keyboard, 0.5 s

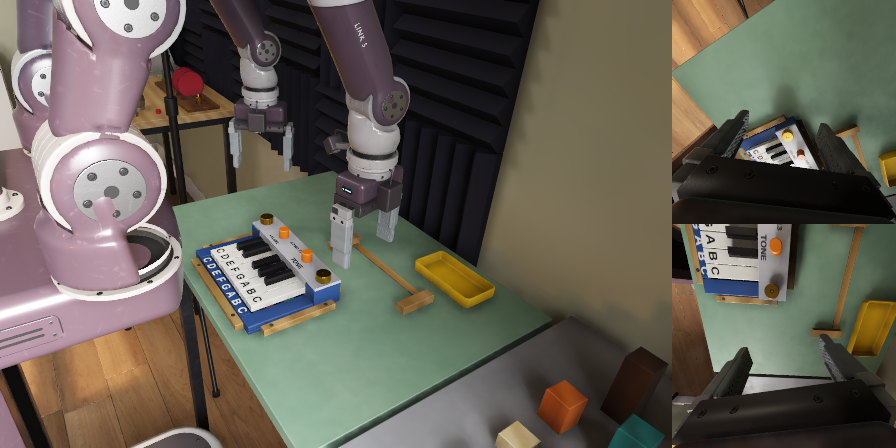R 61 392 613, 0 100 1, 68 0 73, 94. L -133 395 916, 0 100 -1, 100 0 -8, 94. Base. Camera 541, 2 50 86, 100 -5 0

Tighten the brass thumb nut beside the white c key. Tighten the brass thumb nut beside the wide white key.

esc
